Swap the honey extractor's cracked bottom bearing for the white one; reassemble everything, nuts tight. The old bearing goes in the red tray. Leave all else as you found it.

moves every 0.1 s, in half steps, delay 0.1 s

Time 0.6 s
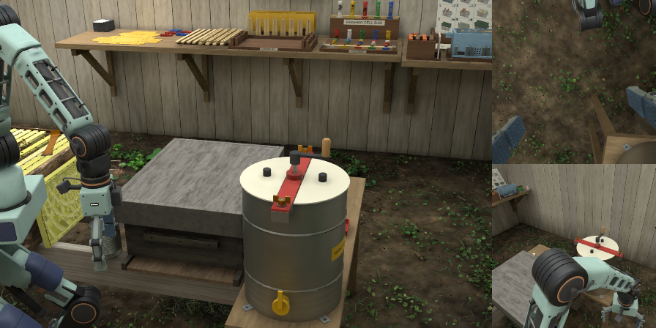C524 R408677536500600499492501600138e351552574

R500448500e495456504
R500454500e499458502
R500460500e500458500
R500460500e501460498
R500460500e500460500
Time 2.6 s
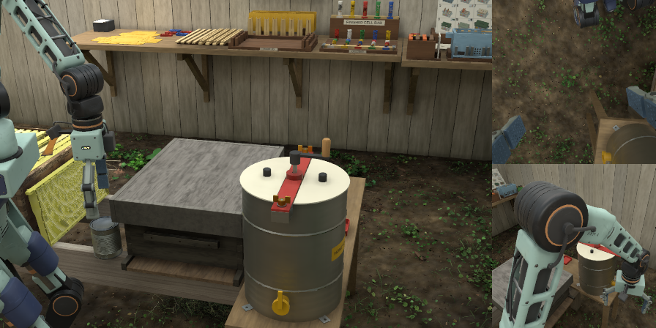C524 R408644537500600500492500600138e350520575

R508434529501494503500
R510424541500490504500
R513420554500486504500
R515426562499486506500
R516434569501486507500
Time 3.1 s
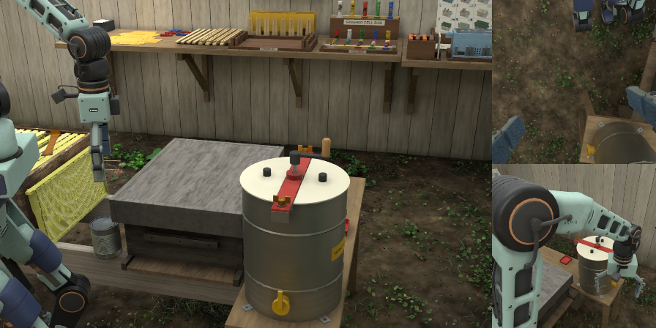C524 R410624549497600499483501599138e342516584

R519438577501486507500
R519446582499486506500
R520454584499486506500
R520464584500486504500
R518472579500490504500
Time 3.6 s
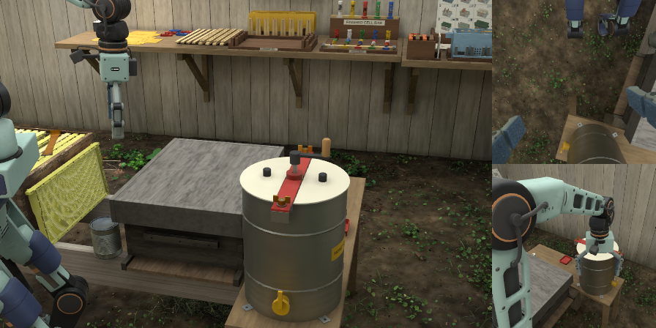C524 R415611571492600497470501595138e339515590

R515480564501494503500
R511488544
R505494521
hold
hold
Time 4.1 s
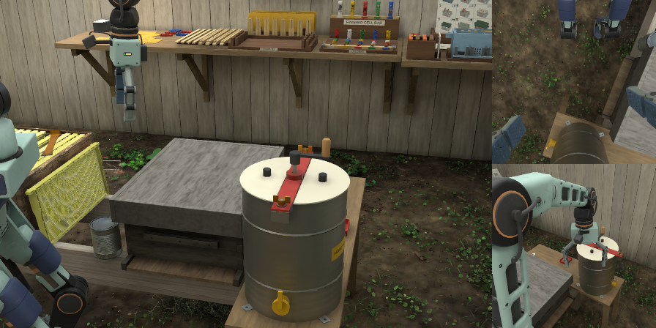C524 R418607582491600497467500595138e340515592

hold
hold
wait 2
B500498501
B501497502
B501496503
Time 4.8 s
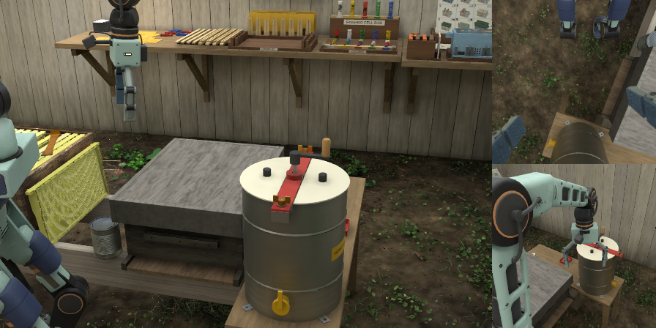C524 R418607581491600497467500594138e340515591

B501495503
B501494504
B502493504
B502492505
B503491506
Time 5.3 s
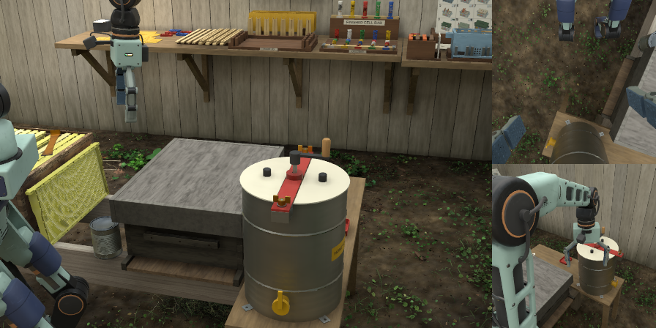C524 R419607579491600497466500594138e341515588

B503490507
B503488507
B503487508
B503486509
B504486509
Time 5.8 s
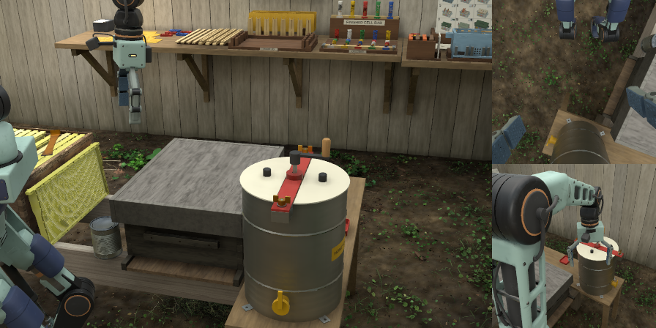C524 R421607576491600496463500593138e344515582

B504485510
B504483511
B504482511
B505481512
B505481512
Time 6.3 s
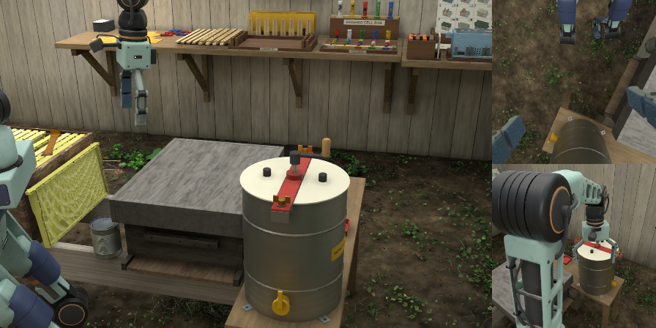C524 R425607572491600496460500591138e347515575

B506479513
B506478514
B506478515
B506477515
B506476515
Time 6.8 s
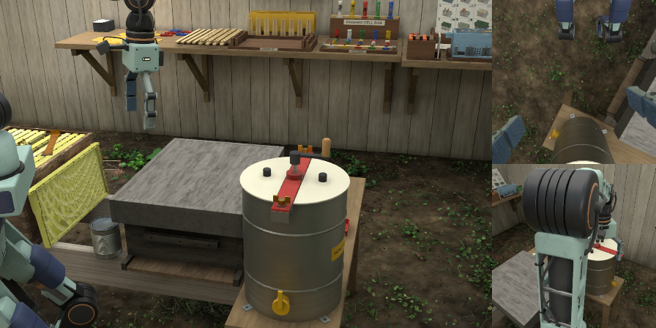C524 R430607566491600496455500589138e353515565

B506474516
B507474517
B507473517
B507472517
B507472518
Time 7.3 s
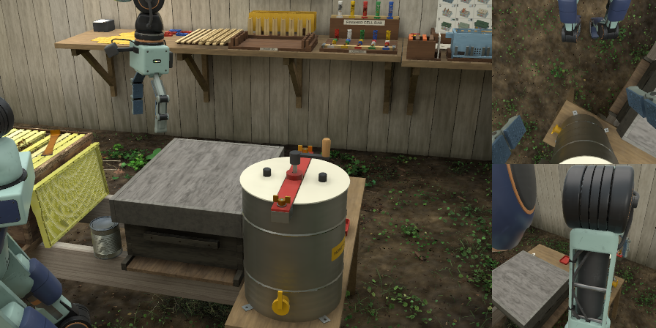C524 R437607559492600495449500586138e359515553

B508471519
B508470520
B508469520
B509468520
B509468520
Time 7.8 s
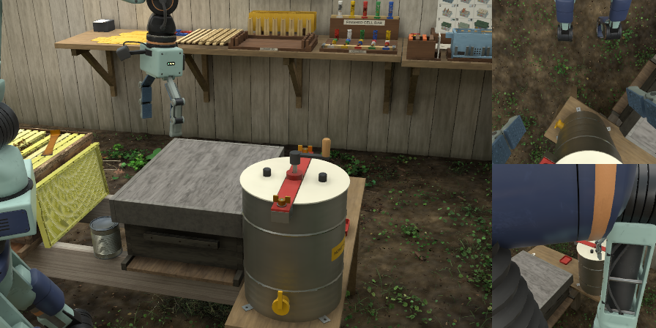C524 R445607552492600495443500582138e368515540

B509467521
B509466522
B509466522
B509465522
B509465522
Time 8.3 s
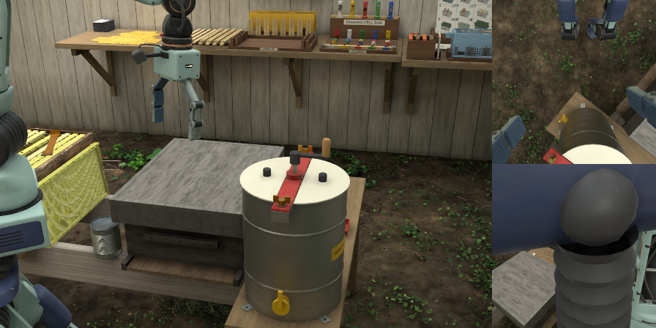C524 R454607545492600494437500577138e379515527

B510464523
B510463524
B510463524
B510462524
B510462524
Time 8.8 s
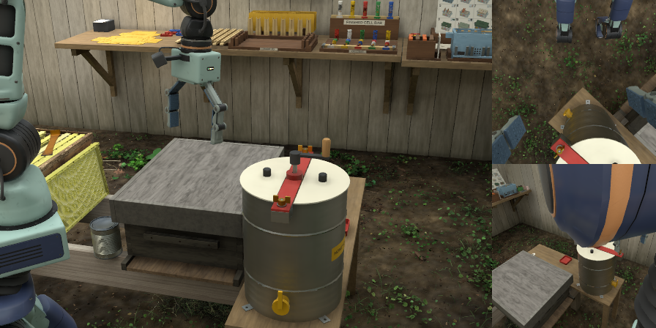C524 R465607538493600493430500571138e392515513

B510462525
B510462525
B511461525
B511460525
B511460525
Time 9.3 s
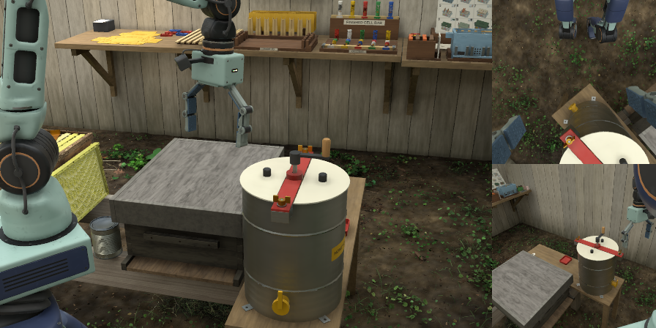C524 R478607532494600493424500564138e408515500

B511460526
B511460526
B511460526
B511460525
B511459526
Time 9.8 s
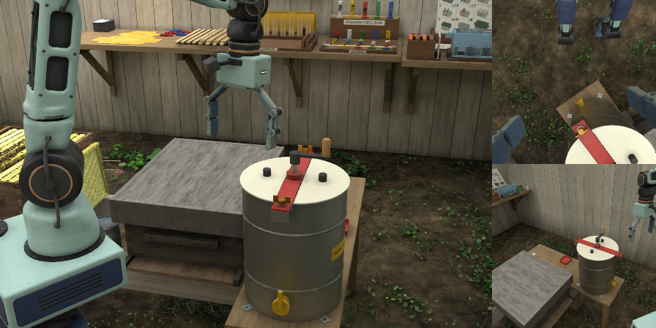C524 R491607527495600492418500557138e425515488

B511459526
B511458527
B511459526
B511459527
B511458527
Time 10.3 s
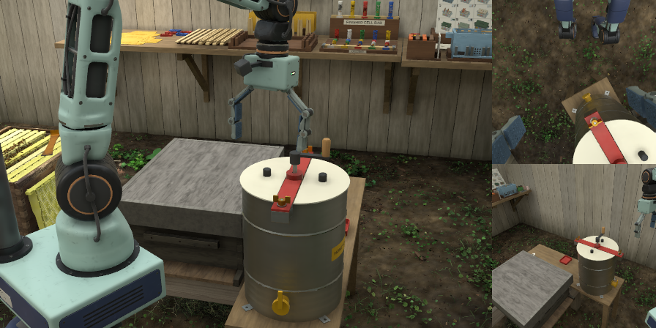C524 R505607523495600491412500548138e443515477

B511458527
B511458526
B511459526
B511460526
B512459527
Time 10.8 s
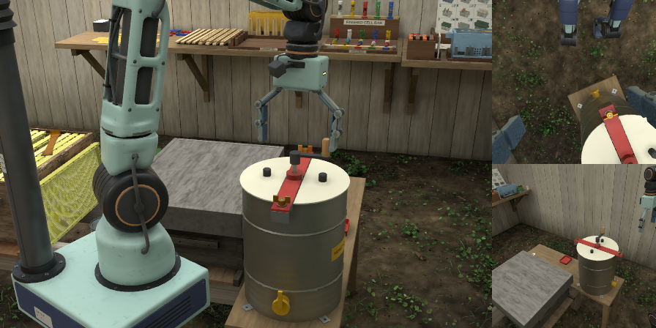C524 R520607520496600491408500539138e463515469

B511459526
B511459526
B511459526
B511460526
B511460525
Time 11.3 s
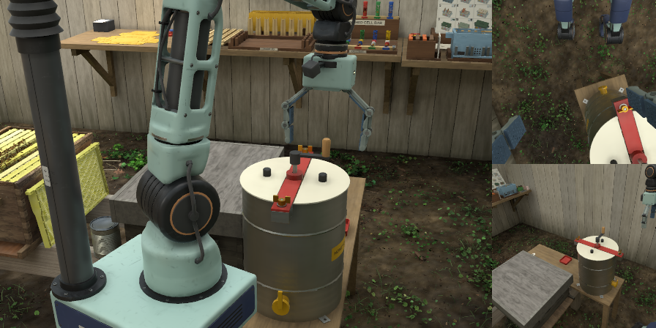C524 R536607520497600491404500529138e483515462

B511460525
B510461525
B510462525
B510461525
B511461525
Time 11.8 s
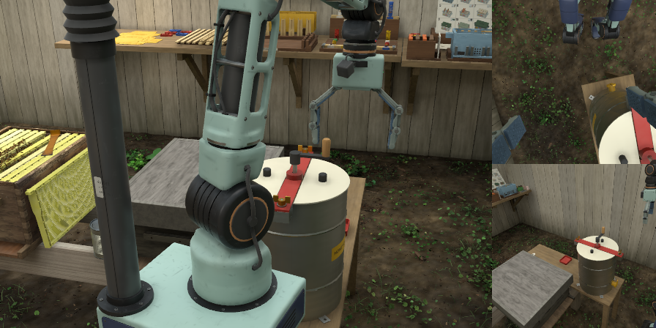C524 R550607520498600490402500519138e502515458

B510463524
B510463524
B510463523
B510464523
B509465523
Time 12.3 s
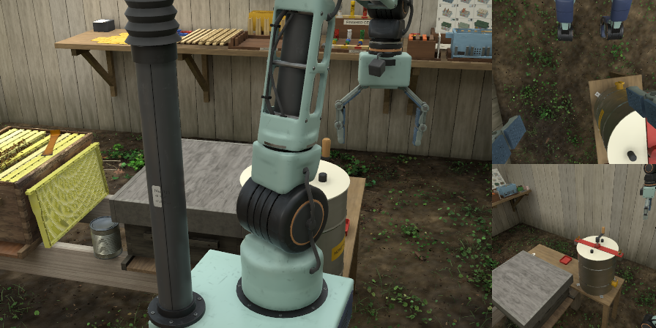C524 R564607522499600490401500510138e521515456

B509465523
B509465522
B509466521
B509466521
B509467521
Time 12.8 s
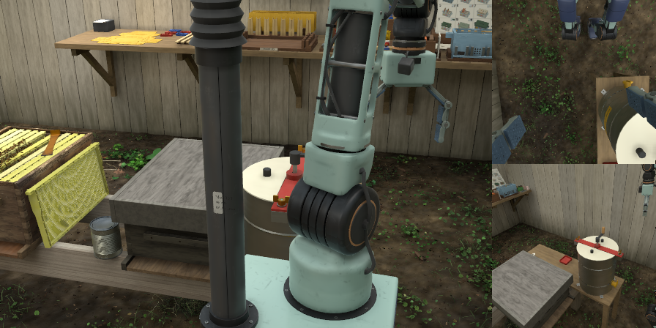C524 R574607524500600490400500503138e539515455

B509468521
B508469520
B508470519
B508471519
B508471518
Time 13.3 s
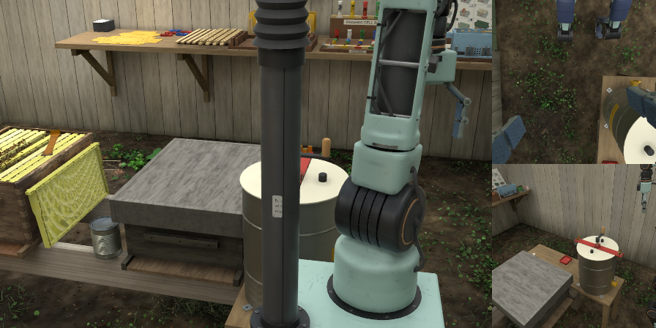C524 R585607527500600490400500495138e555515456

B507472518
B507473518
B507473517
B507474516
B506475516
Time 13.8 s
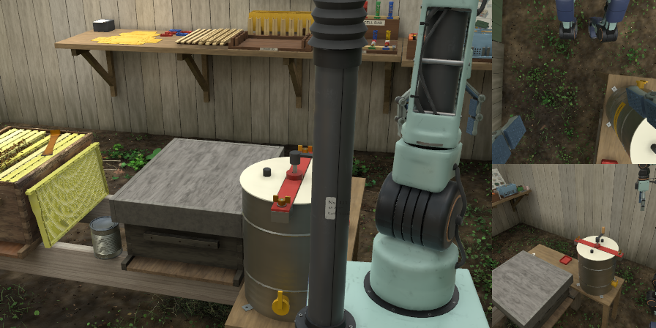C524 R594607531501600490401500489138e569515458

B506476515
B506477515
B506478514
B505479513
B505480513
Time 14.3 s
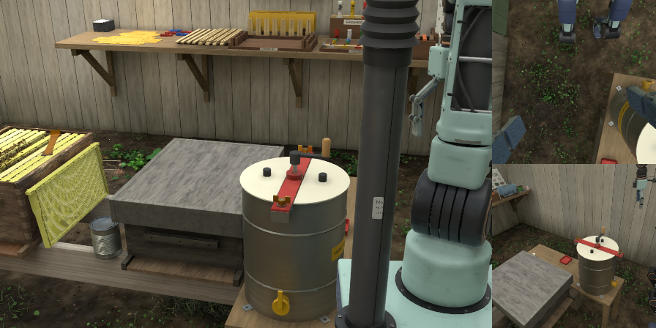C524 R602607534502600490401500483138e580515460

B505481512
B505482511
B505483511
B504484511
B504485510
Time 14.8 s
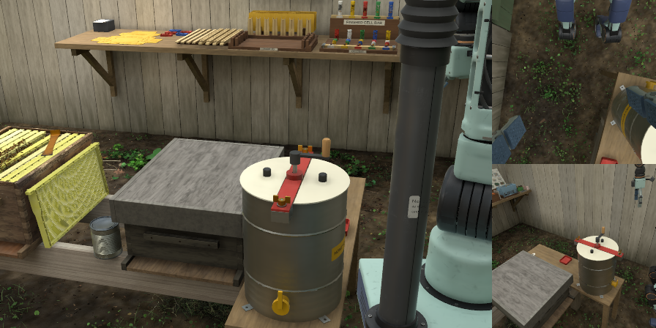C524 R608607538502600491402500478138e589515462

B503486509
B503487508
B503488507
B503489507
B503490507
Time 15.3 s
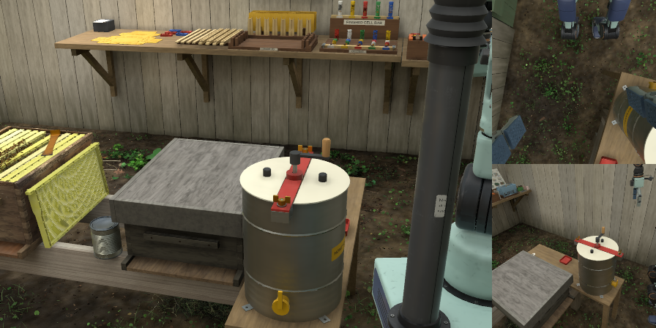C524 R612607540502600491403500475138e595515463

B502491506
B502492505
B501494504
B501495503
B501496502
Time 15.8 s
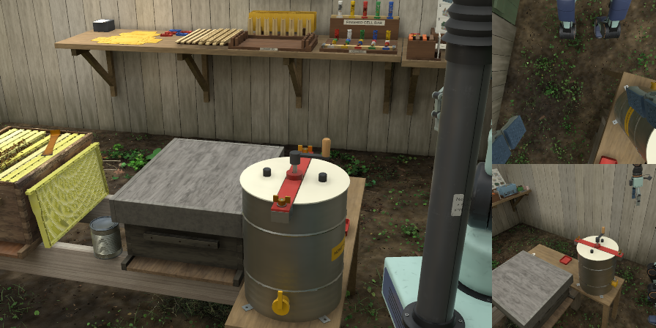C524 R614607541503600491404500473138e599515464

B501496502
hold
hold
hold
hold
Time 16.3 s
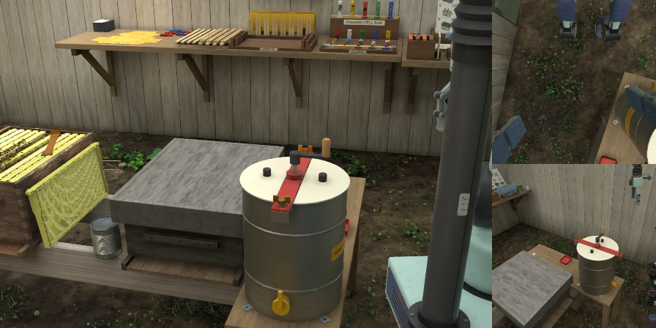C524 R615607541503600491404500473138e600515465

B501498502
B502496504
B504494506
B506493508
B507491511
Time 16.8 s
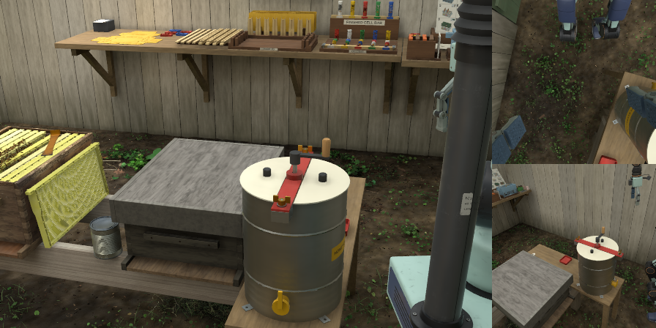C524 R615607543503600491404500472138e602515466

B508488513
B510486515
B511484517
B513483519
B514481521
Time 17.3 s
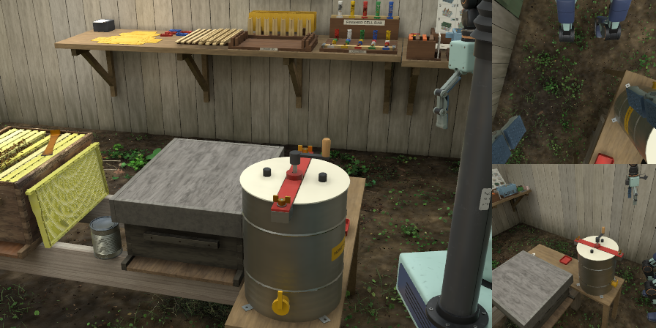C524 R617607550503600491406500466138e608515472

B516479524
B517477526
B518475527
B519474529
B520473531
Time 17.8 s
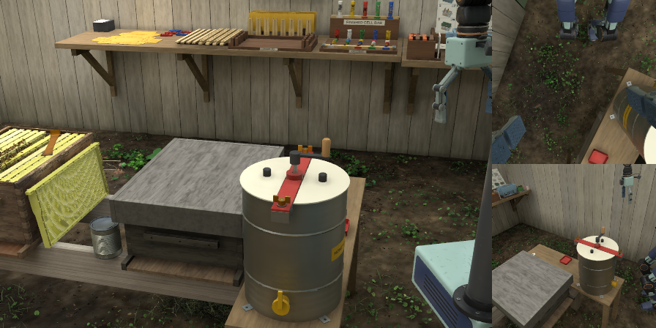C524 R618607560504600491409500458138e617515483

B521471532
B523469534
B524468535
B525467537
B525466538
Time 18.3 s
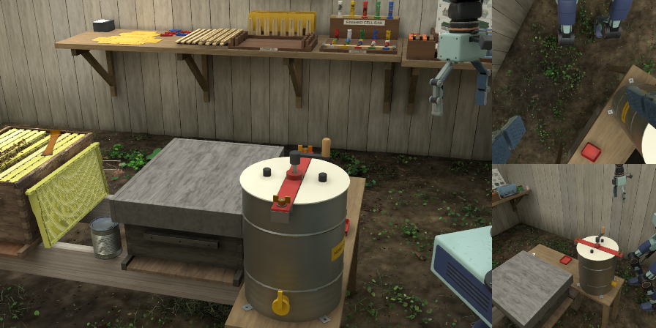C524 R619607575505600492416500446138e628515499

B526466539
B527465540
B528464541
B528463542
B528462543
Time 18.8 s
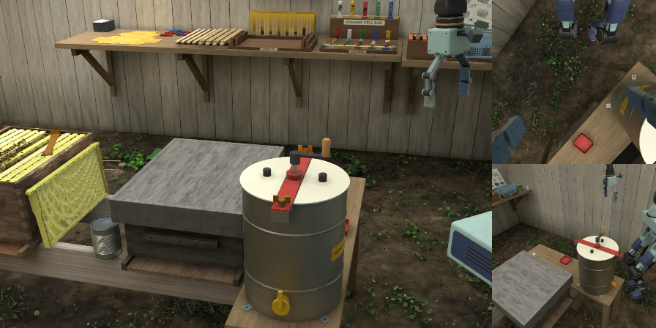C524 R617607593506600493425500434138e637515519

B529461543
B529461543
B530461544
B530461544
B530461544
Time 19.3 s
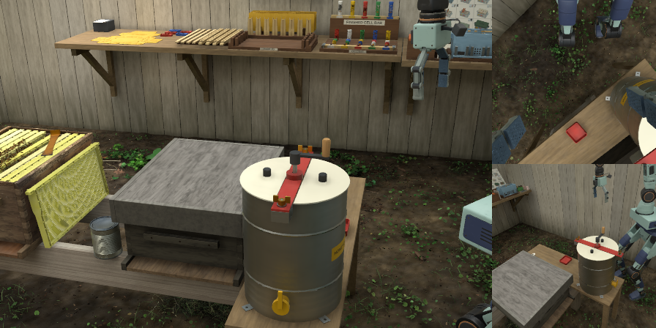C524 R612607611508600494437500423138e644515543

B530461545
B530461545
B529461543
B529461543
B529462543
